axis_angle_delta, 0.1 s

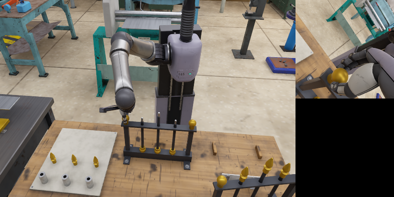R 432 -319 227, 1 -1 -100, -100 3 -1, 25, tips 12 17 104, 20 54 106, 5 56 105, -8 37 47. Base. Camera 1178 -276 906, -79 6 -61, 7 100 0

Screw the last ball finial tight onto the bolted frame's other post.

position: 0.0 0.2 0.1; rotation: 0.00 0.00 -1.00 35.5; gripper: 1.0; thumb: 0.2 0.8 -0.1; index: -0.1 -0.4 -0.1; middle: 0.0 -0.5 -0.1; ring: 0.0 0.0 0.0
base: 0.0 0.0 0.0
